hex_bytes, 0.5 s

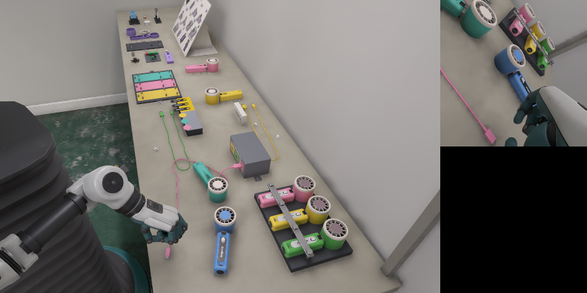R -124 673 406, 5 96 -27, 98 0 18, 10, tips 17 29 106, 18 66 108, 7 43 74, -10 40 66, -21 39 60. Base. Camera 729, 1 66 75, 100 -1 0

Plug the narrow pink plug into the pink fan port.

8AB807A378AB7F1A4BE22800800800800800800800800800800800800800800800800800800
